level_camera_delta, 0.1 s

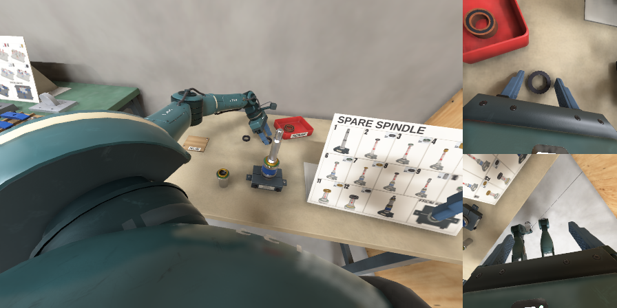R 365 231 57, 0 100 0, 69 0 -72, 110. L 176 482 575, 53 83 -19, -35 0 -94, 62. Base. Head 46 46. Camera 505, 0 72 69, 100 0 0

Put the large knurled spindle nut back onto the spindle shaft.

R500500500 L501504500501499500500 B500500500
